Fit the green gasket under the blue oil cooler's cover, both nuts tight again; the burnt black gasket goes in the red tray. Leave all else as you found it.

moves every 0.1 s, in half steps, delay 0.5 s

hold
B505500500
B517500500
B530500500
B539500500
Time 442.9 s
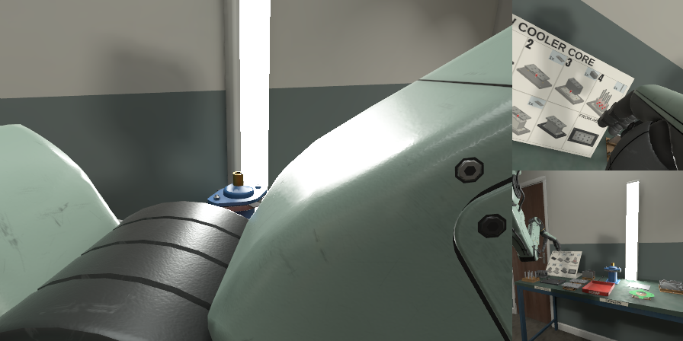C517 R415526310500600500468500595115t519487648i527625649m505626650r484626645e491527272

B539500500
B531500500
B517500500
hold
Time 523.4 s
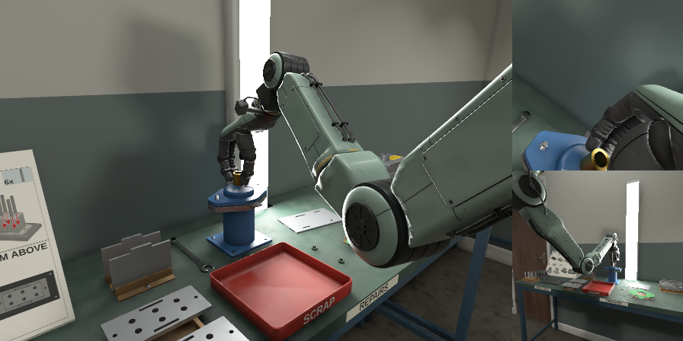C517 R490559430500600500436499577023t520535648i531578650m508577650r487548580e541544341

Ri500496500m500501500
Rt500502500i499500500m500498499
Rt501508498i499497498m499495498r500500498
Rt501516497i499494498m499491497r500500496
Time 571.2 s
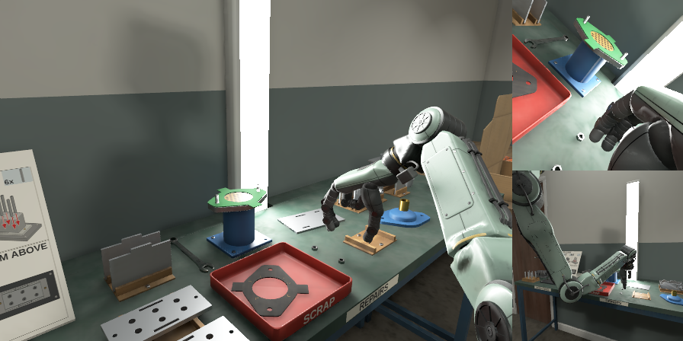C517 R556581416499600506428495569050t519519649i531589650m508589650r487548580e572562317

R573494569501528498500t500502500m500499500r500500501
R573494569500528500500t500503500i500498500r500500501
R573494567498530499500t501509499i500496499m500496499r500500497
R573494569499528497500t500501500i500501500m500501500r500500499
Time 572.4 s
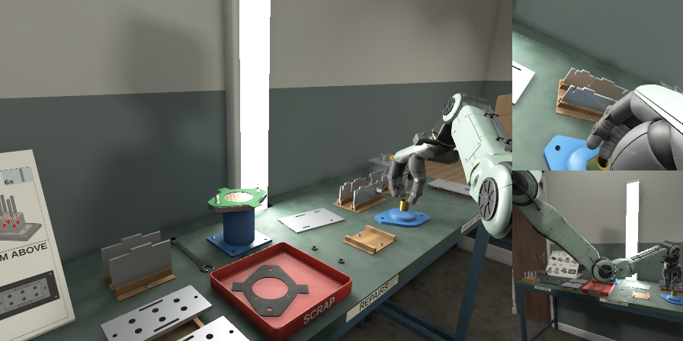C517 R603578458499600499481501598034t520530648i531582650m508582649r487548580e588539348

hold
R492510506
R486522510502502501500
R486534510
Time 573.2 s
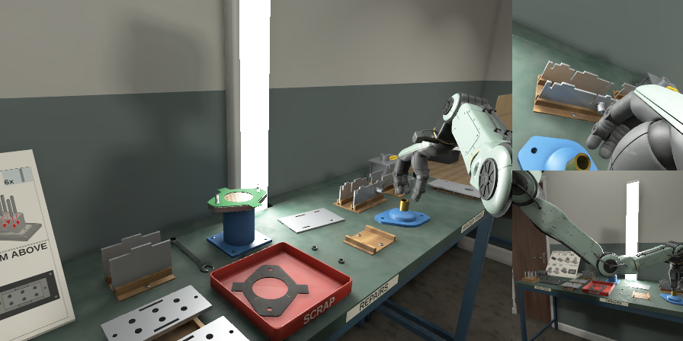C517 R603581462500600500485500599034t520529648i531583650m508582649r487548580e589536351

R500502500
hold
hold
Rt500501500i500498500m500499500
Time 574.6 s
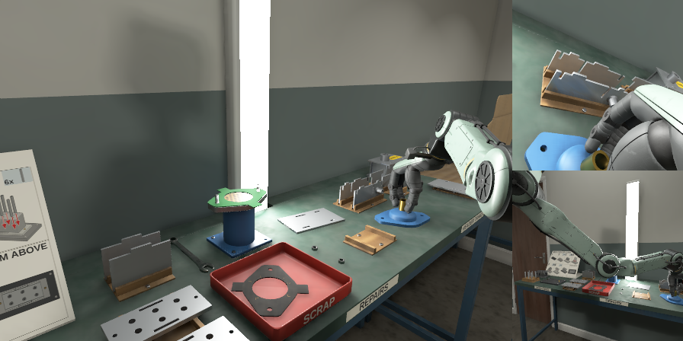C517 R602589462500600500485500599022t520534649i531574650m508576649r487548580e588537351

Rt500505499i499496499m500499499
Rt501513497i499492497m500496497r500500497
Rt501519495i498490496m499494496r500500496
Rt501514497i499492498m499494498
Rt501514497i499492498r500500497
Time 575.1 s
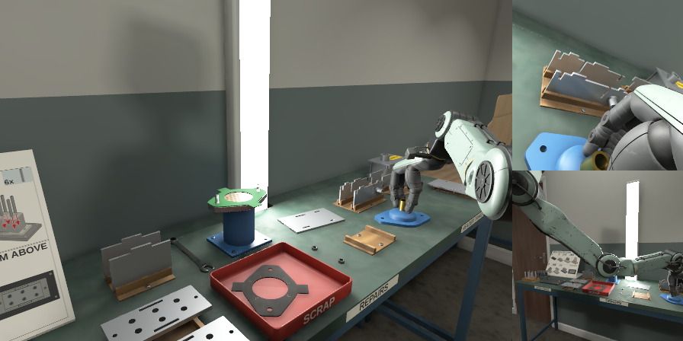C517 R602588463500600501485499599019t520532649i531571650m508571650r487548580e588537351

Rm500494498r500500497
Rt502515496r500500497
Ri498492497r500501497
R500496500t502516496r500501497
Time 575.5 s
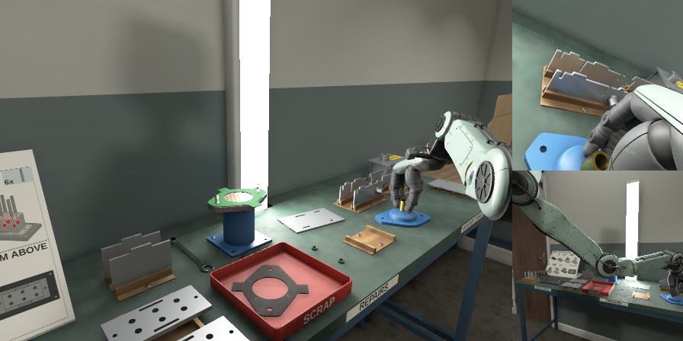C517 R602589463500600500485500599016t519535648i531569650m508570649r487548576e588537351

R498482499i498491497m500493497r500501497
R492464498t502517495r500501497
R467448492501496498500t502519494i497489496m499492496
R438440483500490500500m499491496r500501498
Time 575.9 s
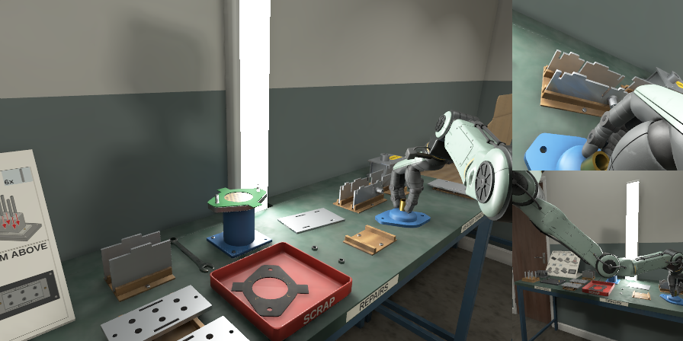C517 R602589463500600500485500599015t519535648i531569650m508570649r487549573e588537351

R419440477500488500500r500502498
R412444474500488500500
R408448473498486499500
R408448473498486499500
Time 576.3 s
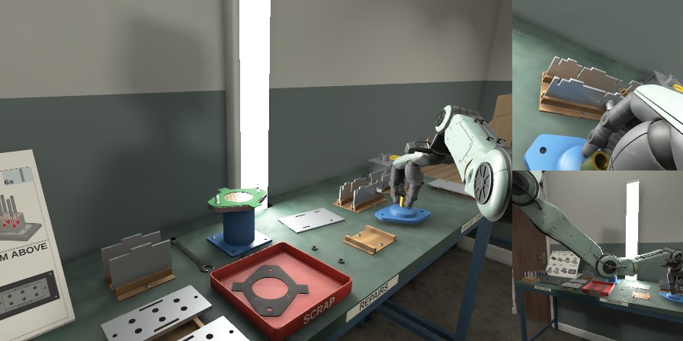C517 R599582462500600501484499599015t519535648i531569650m508570650r487550569e586538350

R406446473499486502500
R406448473499486502500
R406448473497486501500
R408448473497486501500
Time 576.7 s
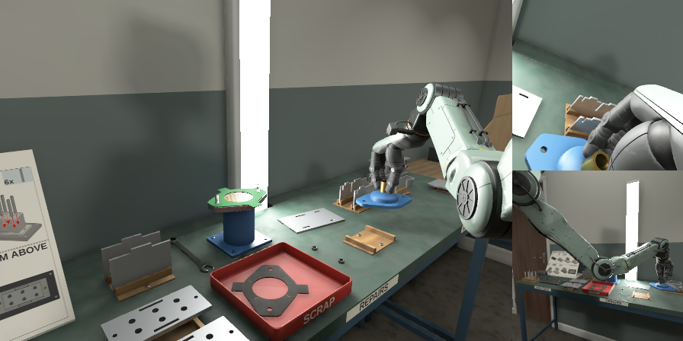C517 R580571456501600501474499597015t519535648i530569650m508570649r487552567e579542348

R408448473500486500500
R406450473500486500500
R404456472497486501500
R402464471497486501500
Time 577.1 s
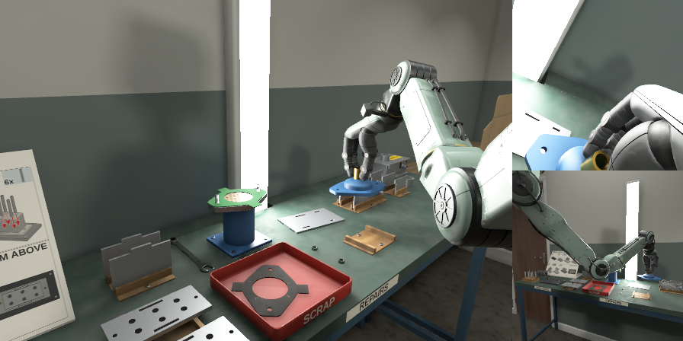C517 R560560450500600501464499593015t519535648i530569650m508570649r487552567e571543347

R400474471500486500500
R398482470500486500500
R396488470499486502500
R398494470499488502500
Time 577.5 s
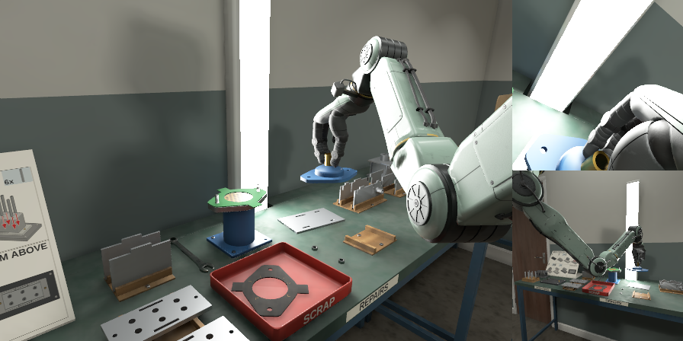C517 R539550445500600501455500589015t519535648i530569650m508570649r487552567e562541349

R400498471500488500500
R400500471500486500500
R412506474500488500500
R429514478499492502500
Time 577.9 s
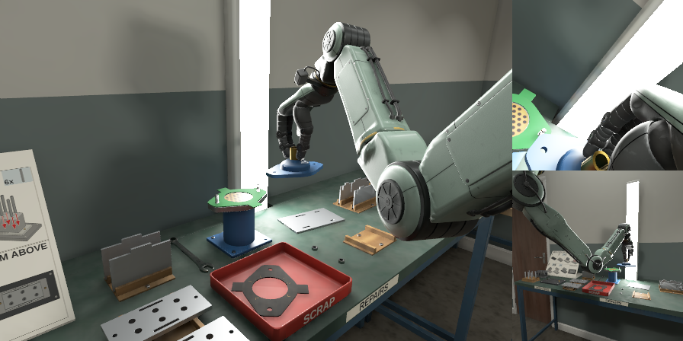C517 R513546437500600501445500583015t519535648i530569650m508570649r487552567e551540348

R458522487499494502500
R485524495
R500514500
hold
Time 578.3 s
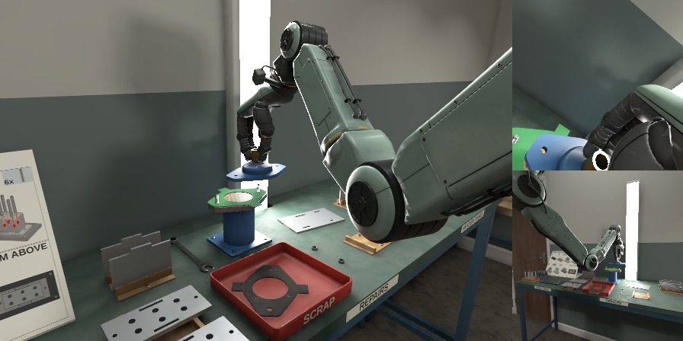C517 R495547432501600500438500578015t519535648i530569650m508570650r487552567e541540346

hold
hold
hold
hold
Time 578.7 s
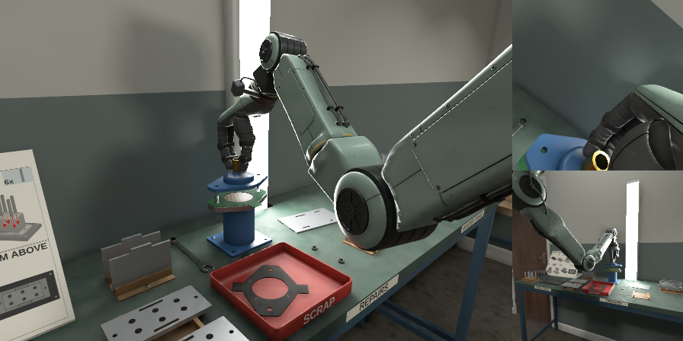C517 R489552430500600500436500577015t519535648i530569650m508570650r487552567e540541344

hold
hold
R501494498
hold
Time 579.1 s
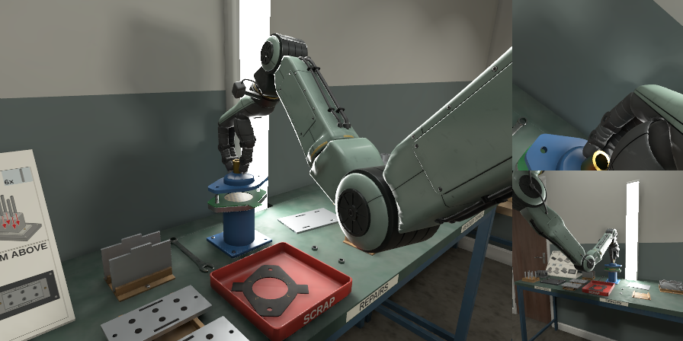C517 R489552431500600500436500577015t519535648i530569650m508570650r487552567e540541344

hold
Ri498488495m500492496
R501500498502500501500
R499502497504500501500
R499504497504500501500
R501506498504500501500
R501506498
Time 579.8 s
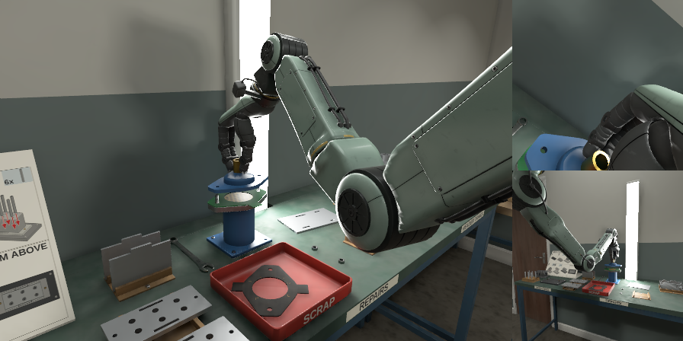C517 R489552430500600500436500577015t519535648i531569650m508570649r487552567e540541344

hold
hold
R501496498499502502500
R501496498497504501500
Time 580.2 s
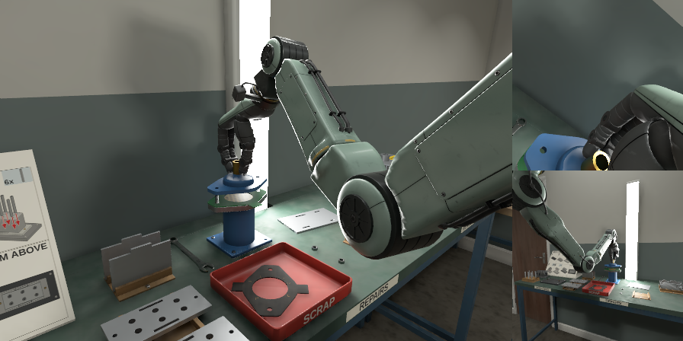C517 R489553430499600503436497577015t519535648i531568650m508570649r487552567e540543342

hold
hold
hold
R500500500
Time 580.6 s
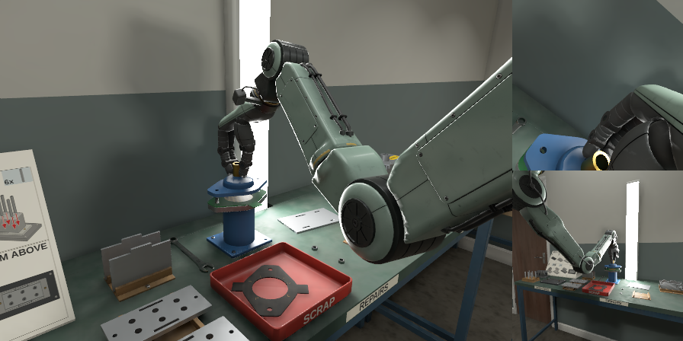C517 R489554430499600503436497577015t519535648i531568650m508570649r487552567e541544341

R501502498
R501504498
R500504500
R501506498
R501506498
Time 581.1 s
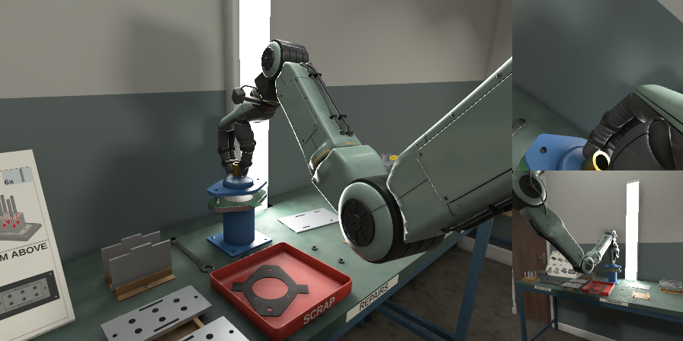C517 R489554430499600502437498578015t519535648i531568650m508570649r487552567e540543341

R500508500
R500508500
R501508498
R501508498
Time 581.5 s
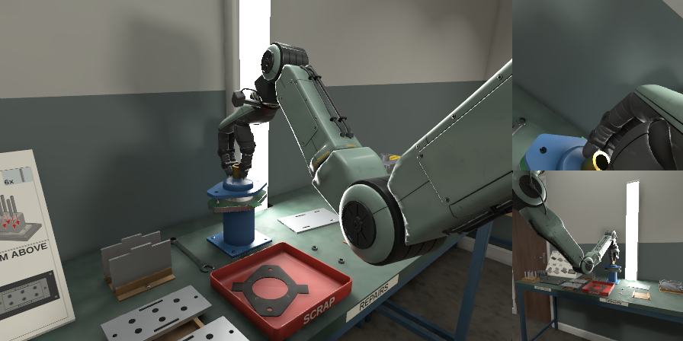C517 R489555430499600502437498578015t519535648i531568650m508570649r487552567e541544341

R500506500
R500502500
hold
R503500499t503519494m500493497
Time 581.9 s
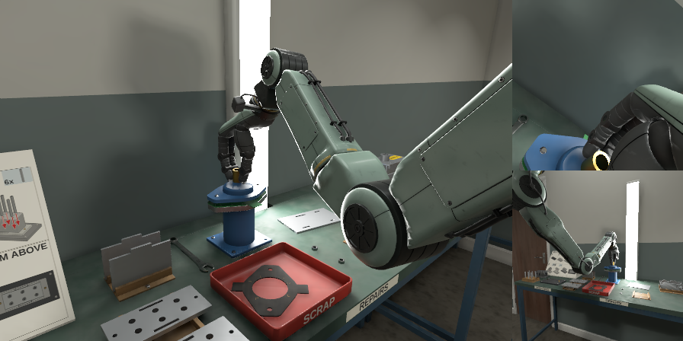C517 R489558430499600502437498578015t519535648i531568650m508570649r487552567e541545340

hold
hold
hold
R500502500t502515496i498491497m500494498
Rt501505499i499497499m500498499
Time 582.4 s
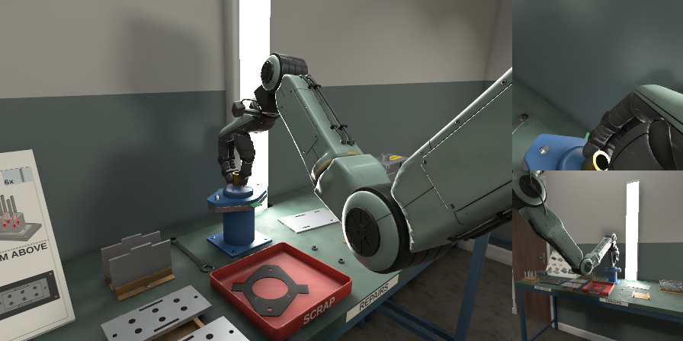C517 R489559430499600502437497578015t519535648i531569650m508570649r487552567e541545339

Rt500499500i500501500m500501500
hold
Ri500501500m500501500
Rt500499500m500501500
Rt500498500i500503500m500503500
Rt500493500i500509499m500510500r500498504
Ri500512499m500513500r500498506
Rt501496500i500509500m500509500r500499506
Rt501500500m500502500r500499507
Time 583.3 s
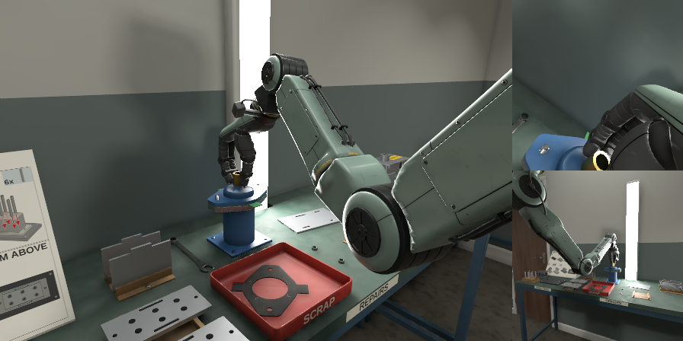C517 R489560430499600502437497578019t519533648i531571650m508572649r487552567e541545339

Rt500502500r500499506
Rt500503500r500498505
Rr500499503
R500496500
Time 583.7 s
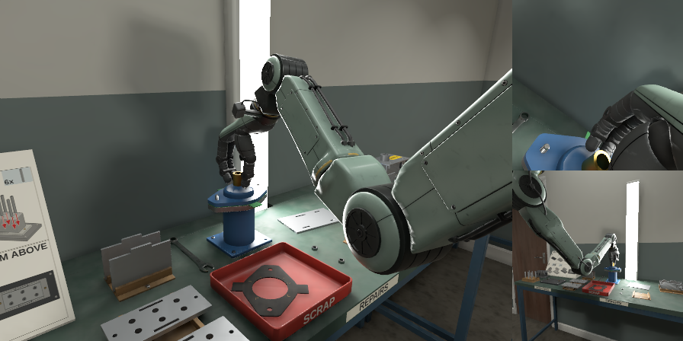C517 R489560430499600502437498578037t519527648i531582650m508584649r487550573e541545339

R500486500
R500474500
R500462500
R500456500
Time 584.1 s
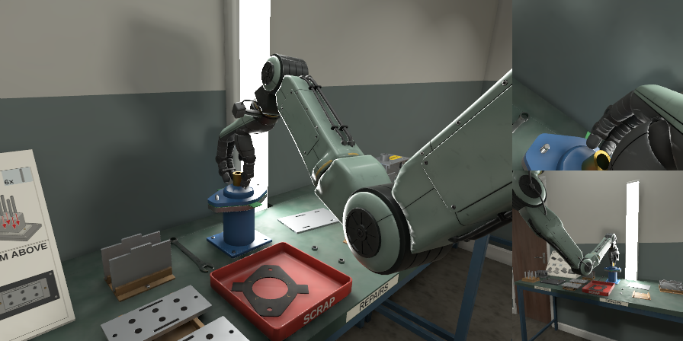C517 R489560430499600502437498578034t519529648i531583650m508583649r487548579e541545339

R500462500
R500474500
R500488500
hold
